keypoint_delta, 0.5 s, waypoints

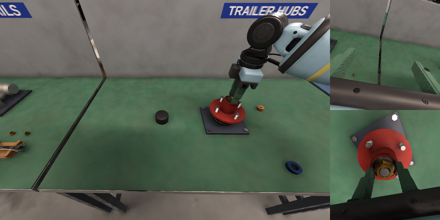R 251 293 361, -1 100 1, -22 0 -97, 42. L -441 41 132, 11 38 92, 99 -2 -11, 110. Base. Camera 430, 0 71 70, 100 0 0

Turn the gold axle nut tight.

R500500499436500477564500525 L500500500 B500500500
